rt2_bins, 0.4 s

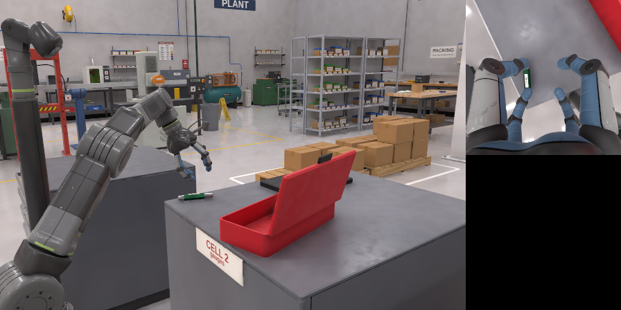R 202 586 118, 44 17 -88, -31 -89 -33, 68, tips 0 -42 147, 42 0 147, 0 41 146, -41 0 146. Camera 566 -575 448, -20 95 -23, 98 21 -2

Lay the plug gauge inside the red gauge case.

0 99 143 111 121 147 136 140 128 128 128 128 128 128 128 128 128 128 128 128
